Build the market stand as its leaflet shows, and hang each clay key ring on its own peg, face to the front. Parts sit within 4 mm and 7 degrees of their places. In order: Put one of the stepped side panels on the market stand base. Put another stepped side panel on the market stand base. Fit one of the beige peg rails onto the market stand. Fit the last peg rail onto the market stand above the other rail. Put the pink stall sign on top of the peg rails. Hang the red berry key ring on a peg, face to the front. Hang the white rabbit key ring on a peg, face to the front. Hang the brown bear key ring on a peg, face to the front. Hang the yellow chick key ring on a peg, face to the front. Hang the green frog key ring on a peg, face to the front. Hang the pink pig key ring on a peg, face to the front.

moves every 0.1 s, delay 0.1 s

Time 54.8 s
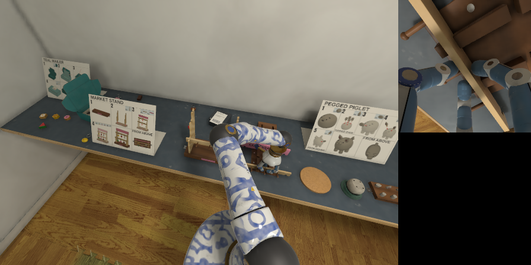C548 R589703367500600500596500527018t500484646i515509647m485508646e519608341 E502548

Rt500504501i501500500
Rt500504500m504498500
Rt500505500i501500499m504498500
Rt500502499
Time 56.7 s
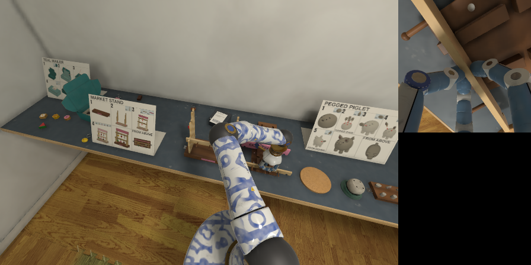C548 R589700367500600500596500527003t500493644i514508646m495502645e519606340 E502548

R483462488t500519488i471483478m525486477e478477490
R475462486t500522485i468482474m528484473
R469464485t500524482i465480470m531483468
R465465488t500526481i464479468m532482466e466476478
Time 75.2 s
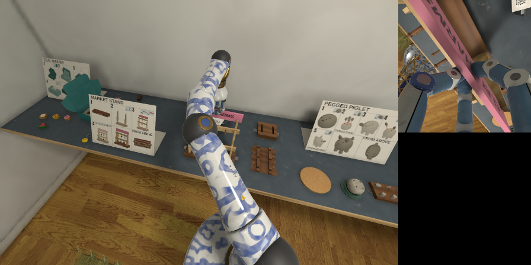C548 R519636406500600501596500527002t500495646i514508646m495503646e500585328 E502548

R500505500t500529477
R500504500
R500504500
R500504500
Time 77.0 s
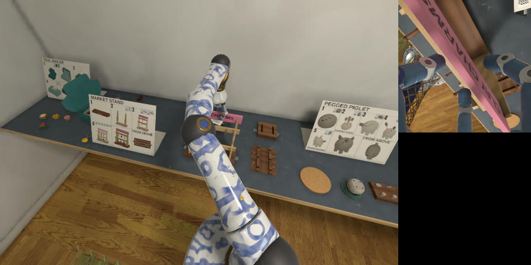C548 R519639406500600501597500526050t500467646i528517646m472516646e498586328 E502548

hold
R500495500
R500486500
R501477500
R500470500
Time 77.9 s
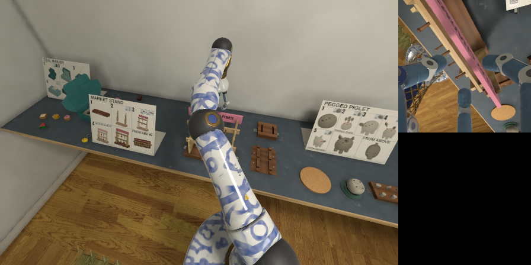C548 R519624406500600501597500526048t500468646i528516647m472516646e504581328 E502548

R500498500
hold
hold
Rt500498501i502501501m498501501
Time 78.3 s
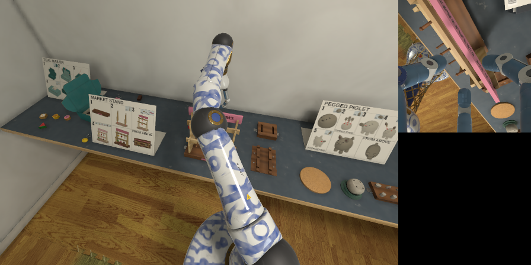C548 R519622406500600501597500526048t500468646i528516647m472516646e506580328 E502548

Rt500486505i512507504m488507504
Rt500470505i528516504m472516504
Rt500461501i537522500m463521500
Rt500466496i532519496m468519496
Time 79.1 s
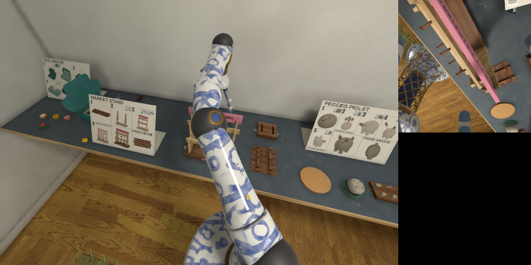C548 R519622406500600501597500526142t500418647i570540647m430541647e506580328 E502548

Rt500501500
B502503499
B505508498
B509514497
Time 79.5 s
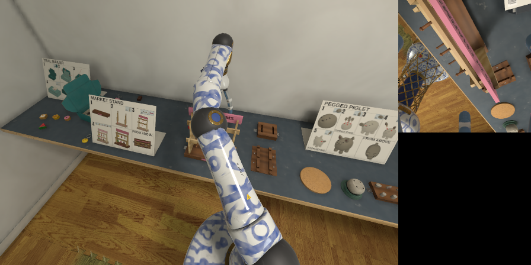C548 R519622406500600501597500526142t500418647i571541647m429541646e506580328 E502548

B513520495
B516526493
B520531492
B523536491
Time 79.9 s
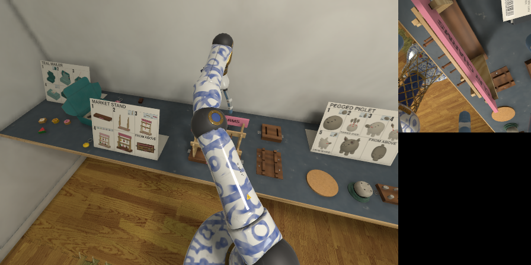C548 R519622406500600501597500526142t500418647i571541647m429541646e505580328 E502548

B526542490
B529546489
B532549488
R500500500 B534552487
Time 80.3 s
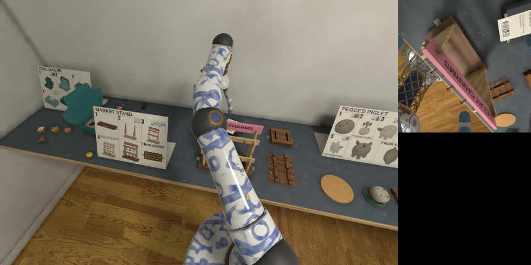C548 R519622406500600501597500526142t500418647i571541647m429541646e508580327 E502548

B536554486
B537557485
B537558485
B538559485
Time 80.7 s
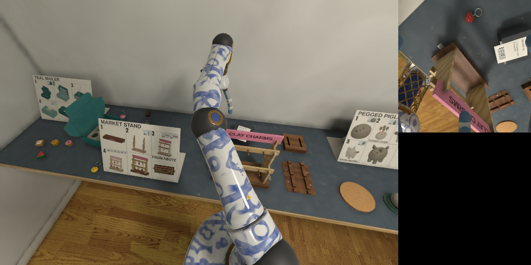C548 R519622406500600501597500526142t500418647i571541647m429541646e508580326 E502548

B538559485
B538558486
B537557486
B536556486
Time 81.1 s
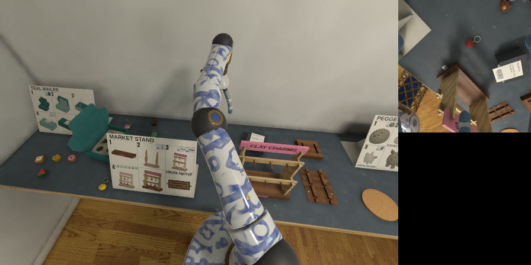C548 R519622406500600501597500526142t500418647i571541647m429541646e508580326 E502548

B534553487
B532550488
B530546488
B527542489
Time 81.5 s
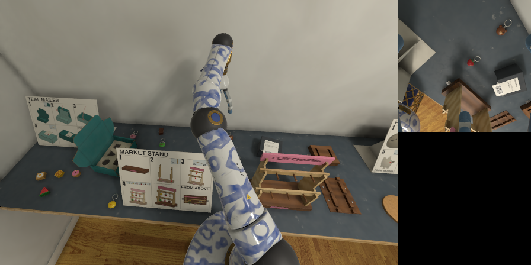C548 R519622406500600500597500526142t500418647i571541647m429541646e505580328 E502548

B524538491
B521533492
B517527493
B513521494
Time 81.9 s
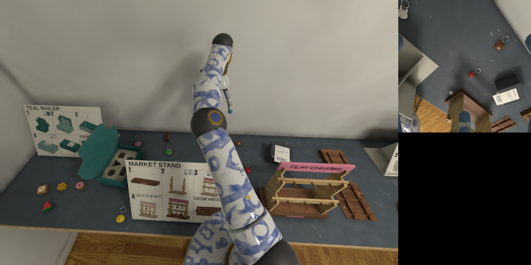C548 R519622406500600500597500526142t500418647i571541647m429541646e507580327 E502548

B510515496
B506509498
hold
hold
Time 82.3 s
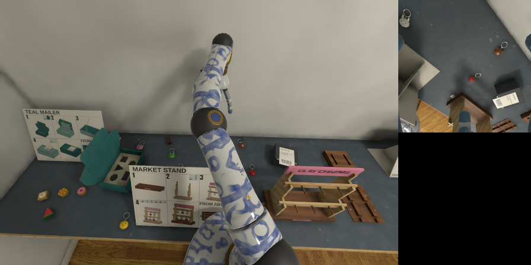C548 R519622406500600500597500526142t500418647i571541647m429541646e506580328 E502548

hold
hold
hold
hold
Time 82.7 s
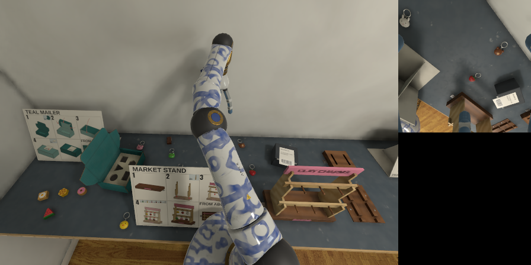C548 R519622406500600500597500526142t500418647i571541647m429541646e505580328 E502548

R510512493501504500500t500503500i497499500m503498500
R519525486502509501500t500509500i492496500m508495500
R524531482502512501500t500512500i490494500m510494500
R527534480502513500500t500511500i490494500m510494500e479506490
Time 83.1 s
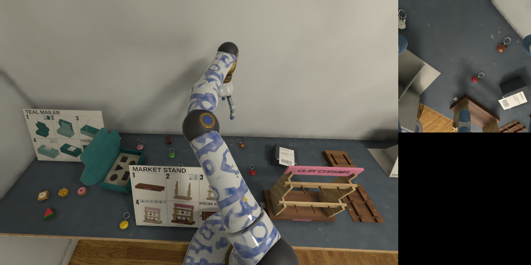C548 R524629402498600503598501517135t500424647i565538647m435538647e500580326 E502548

R528536480502513500500t500508500i491495500m510494500e481509492
R528535480503513500500t500506500i491495500m510494500e486509495
R529535480503513500500t500505500i491495500m510494500e489509497
R528535480502513500500t500505500i491495500m510494500e493510500
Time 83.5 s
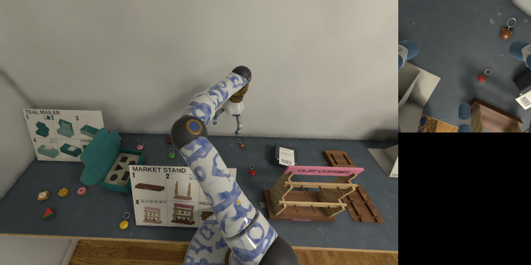C548 R537645394498600508600502497110t500435647i554531647m447530647e493582322 E502548

R528535480502513500500t500507500i490494500m510494500e495511502
R528535480502513500500t500508500i490494500m510494500e497512503
R527534480502514500500t500508499i490494499m510494496e500511505
R527535480502514500500t500508499i490494494m510494492e502512506
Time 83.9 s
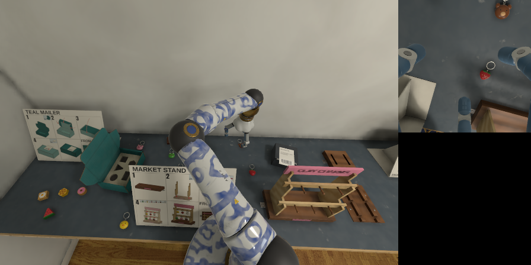C548 R549660385498599512597504477087t500443647i543525647m459524647e491587323 E502548

R528535480503513500500t500508500i490494491m511494489e504513508
R528534480503513500500t500509500i489494487m505498494e506514509
R527534480503513501500t500511495i496498494m504498494e508514510
R527534480502513501500t500512491i497498495m503499496e511516512
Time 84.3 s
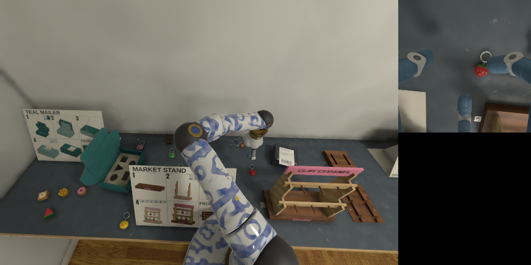C548 R562676377500599516590507458061t500454646i529517636m470518637e493592327 E502548

R525531482502512500500t500511488e512515511
R523528484502510500500t500510493i496497497m503498498e512514510
R519524486502509500500t500512498i487492492m512493493
R516519489502507500500t500499501i500500499m500500499
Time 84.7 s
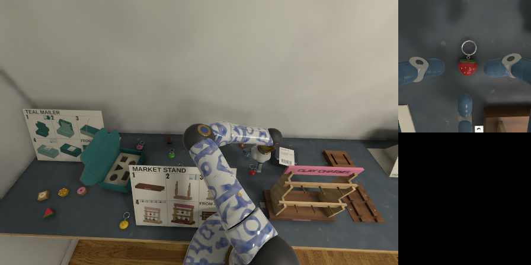C548 R573690369502598519582510443046t500468635i527515633m473516633e499599332 E502548

R509510493501504500500t500499497i502501500m498501500
Rt500496497i507504503m494503503
Rt500499498
Rt500499499m498501501
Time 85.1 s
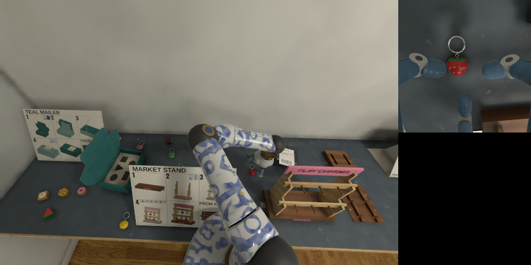C548 R576694367503598520578511439045t500469633i526514631m474515632e502601334 E502548

R499501500499500500500
R497507499494500501500
R495514498489500502500
R494517498487500502500
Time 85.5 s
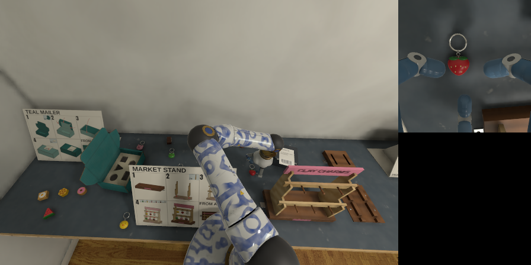C548 R575696366502599514578507438048t500468633i528515632m473516633e502602334 E502548

R495518498487500502500e506519505
R495520497488500502500e504522504
R496521498491500501500
R498519499495500501500
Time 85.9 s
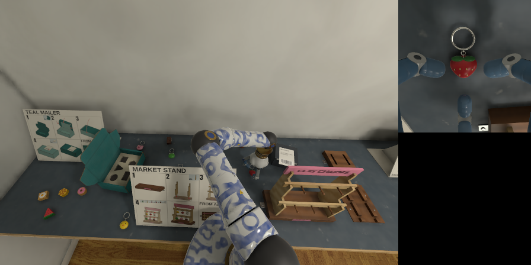C548 R573705364499600495578498438048t500468632i528515632m472516633e504611336 E502548

R500515499
R500507500
R500502500
hold
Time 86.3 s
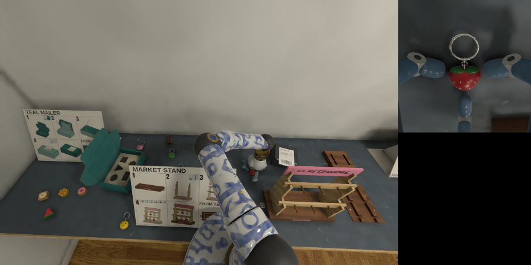C548 R572711364499600492578496438048t500468632i528515632m472516633e506615337 E502548

hold
R500503499500499499500t500503500i498499500m502499500
R500505498t500505500i496498500m504497500
R500504499
R500503499i496498501m504498500
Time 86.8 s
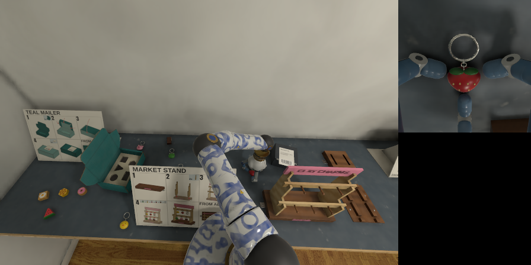C548 R573711364500600493579496439044t500470632i526515632m474515633e506616337 E502548

Rt500505501i497499501m505498500
Ri497499501m504498500
Ri497498501m504497500
Rt500498500i500500501m501499499
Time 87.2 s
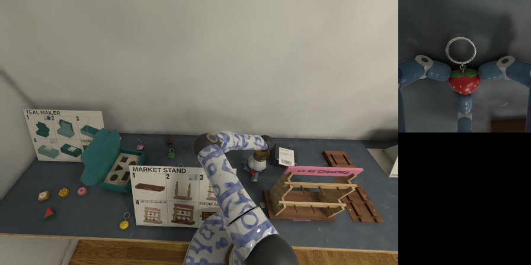C548 R573712364500600493579496439034t500475632i522513631m479513633e506616337 E502548

Rt500499500i498499500m503498498
Ri498499499
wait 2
R500491501
R502478503501500500500e498489499
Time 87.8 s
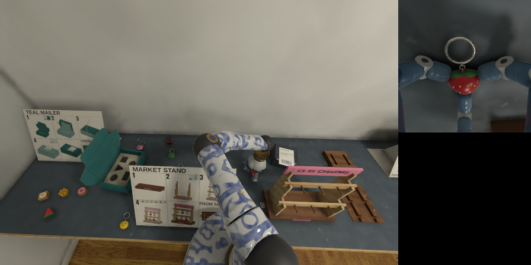C548 R573712364500600493579496439033t500475631i522512631m479512632e506616337 E502548

R507466506503500500500e500480499
R510458509505500500500t500501499m502499499e502475499
R513454511506501500500e505473499
R514454511507501500500e507474499
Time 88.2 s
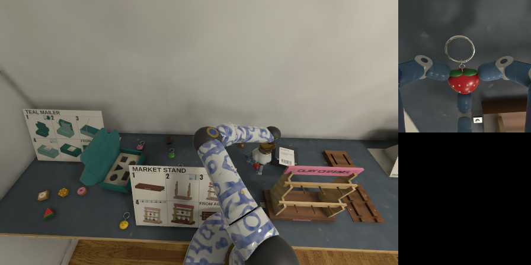C548 R576695367500600499579499438034t500474632i522512631m479512632e506607336 E502548

R515454510507500500500e508473498
R517453509508500500500e509472497
R518453506508501500500e510472496
R518453502508501500500e511472495
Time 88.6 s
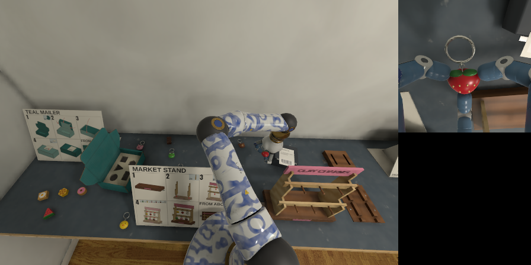C548 R583674372500599511578507438034t500474632i522512631m479512632e509595335 E502548

R519454498509500500500e511472494
R520455494510500500500e512472493
R521456490510501500500e513471491
R521458486510501500500e514472490
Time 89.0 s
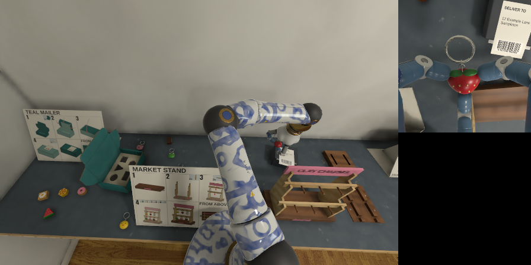C548 R592653370500597525578516439034t500474632i522512631m479512632e514582333 E502548

R522460481511501500500e516472488
R523462476512500500500e517472487
R523466471512500500500e519472486
R523469468512501500500e521473485
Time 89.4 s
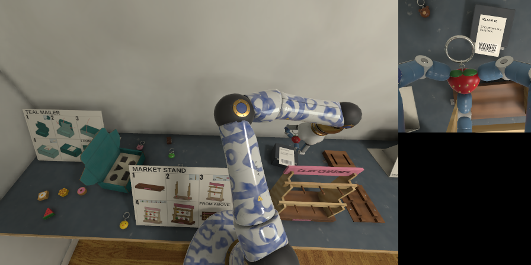C548 R602635361500591542577526442034t500474632i522512631m479512632e520569327 E502548

R523474464513501500500e524474483
R522480460513501500500e527475482
R520486456513501500500e531477481
R518492454513501500500e536479479
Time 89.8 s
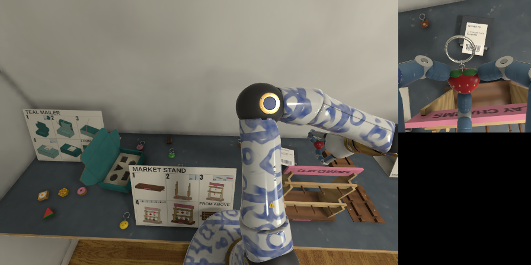C548 R612624345501580559577537448034t500474632i522512631m479512632e531557320 E502548

R517499453514501500500e542482478
R515506452515500500500e548486477
R512515454514500500500i499499499e554494479
R508523456514501500500m501499499e559503482
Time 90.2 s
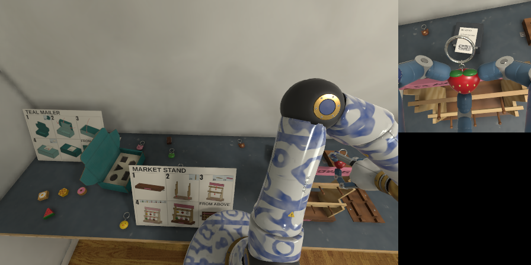C548 R618624326502567574576547456034t500474632i522512631m479512632e549549310 E502548

R504530461514501500500e564512483
R501537466513501500500e566517475
R497542472512501500500e564520467
R494543477511501500500e560525464
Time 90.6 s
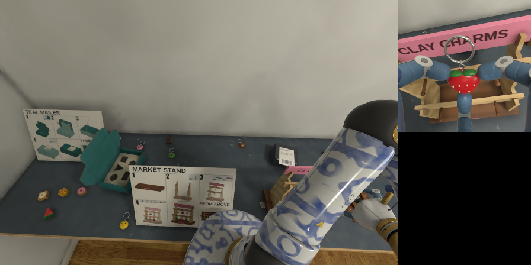C548 R620640308503547588576556467034t500474632i522512631m479512632e577553300 E502548

R493542483510501500500i499499500e553529465
R493538488508500500500e544531467
R493532491506500500500e534528471
R494525493505500500500t500502500i497499500m502498500e525523476
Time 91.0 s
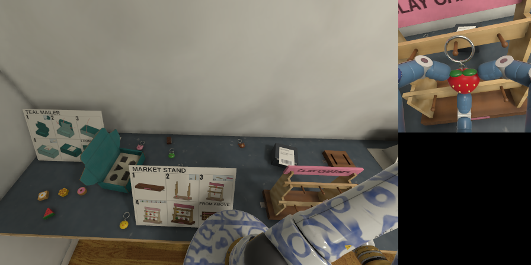C548 R617657301504532595576561476034t500474632i522511631m479512632e601566285 E502548

R496514496e512512486
Ri497499499
Rt500502499m503499499
R500500500
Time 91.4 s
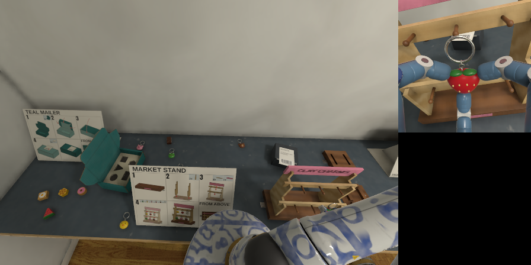C548 R615662300504529596576561478033t500475632i521512632m479511633e608572278 E502548

hold
hold
R498503510501500501500e500499498
R497506520e500498498
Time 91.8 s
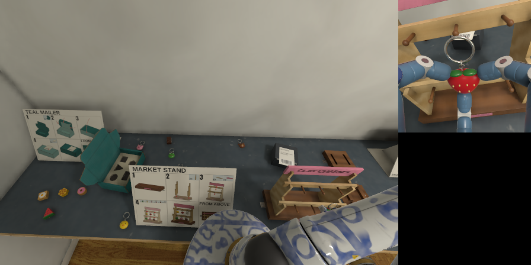C548 R615663300504529596576562478033t500475632i521512632m479512633e608572278 E502548

R497505522501499501500e499498503
R498504520
R499503516
R500502513
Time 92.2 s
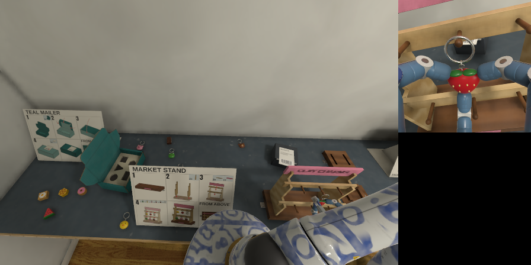C548 R614665310502527596575563480033t500475632i521512632m479512633e608572279 E502548

R500501510
R500502508
R500504504
R500504501
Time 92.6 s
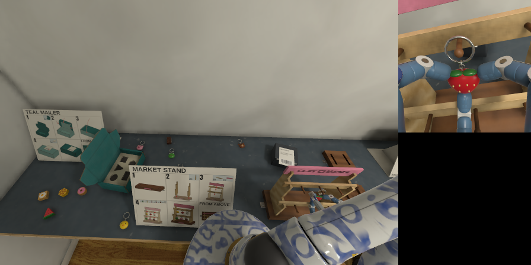C548 R614666314503528596575563480033t500475632i521512632m479512633e607572282 E502548

R500502500
R500501500
hold
hold
R500502501i498499499m502498499
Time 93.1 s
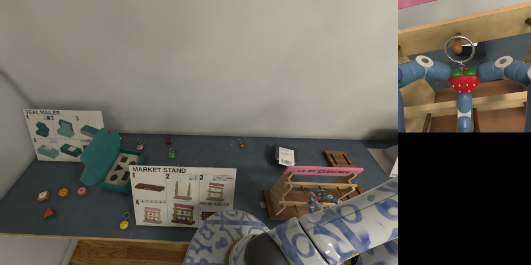C548 R614667314503528596575563480033t500475632i521512632m479512633e608574282 E502548

R500503501i499499499m501499499
Rt500501500
Rt500501500i499500500
Rm500501501
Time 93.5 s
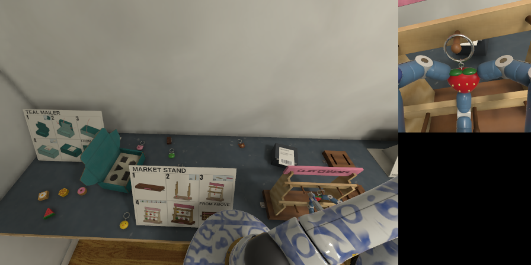C548 R614668314503528596575563480033t500474632i522511632m480511632e608574282 E502548

Ri499501500
R500500500t500501500
hold
hold
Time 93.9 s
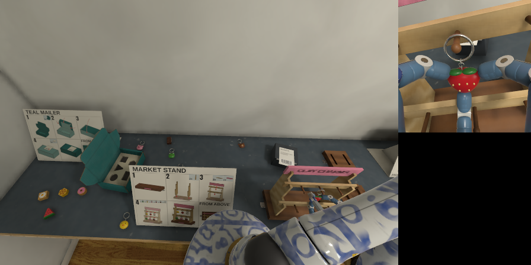C548 R614668314503528596575563480034t500474633i523512632m480511633e608574282 E502548

hold
R500500500
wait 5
Rt500499500i501500500
Ri501501500m499501500
Rt500498500i502501500m498501500
Rt500497500i502502500m497502500
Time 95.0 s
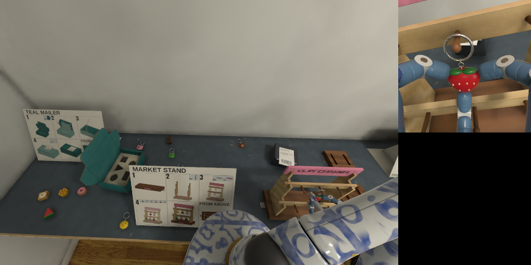C548 R614668314503528596575563480035t500473633i523512632m480511633e608574282 E502548

Ri502501500
Ri501500500m497502500
Rm497502501
hold
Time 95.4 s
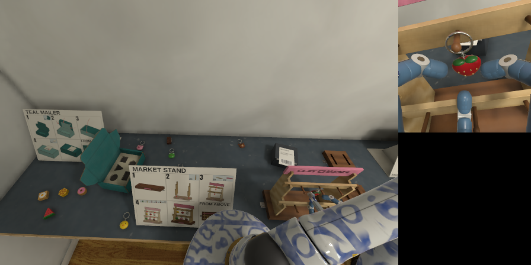C548 R614668314503528596575563480039t500471633i525514632m478512632e608574282 E502548

Ri499500500m497501501
hold
Rm497501501
hold
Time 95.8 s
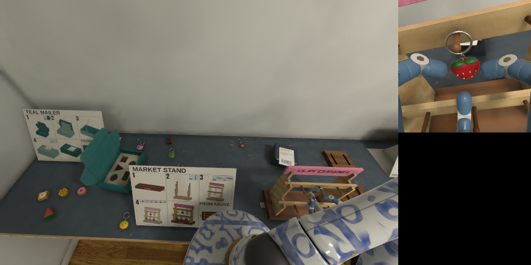C548 R614668314503528596575563480040t500470633i525513632m477513632e608574282 E502548

hold
R500498494t500497500i503502500m493505501
R499496486501500499500t500498500m492505501
R499491476502500497500m497503500
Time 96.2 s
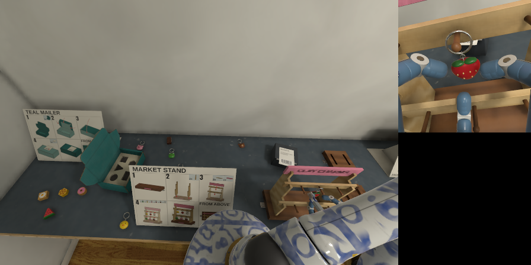C548 R614668313503528596575563480042t500470633i525513632m475514633e608574281 E502548

R500486469503499494500m501500500e504494472
R500482467504498491500i501501500m502499499e502491464
R500481467505498490500e500491461
R500482471505498492500e497490462
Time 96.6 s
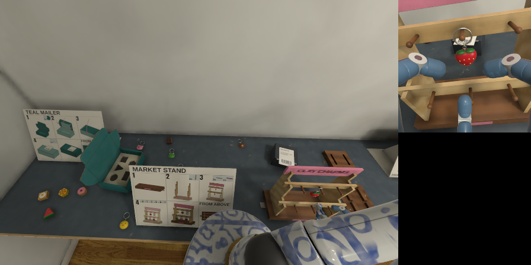C548 R614662300504524597581557483048t500468633i527515632m472516633e609571270 E502548

R501485476504498493500e496491467
R500492487e497495481
R500498496
hold
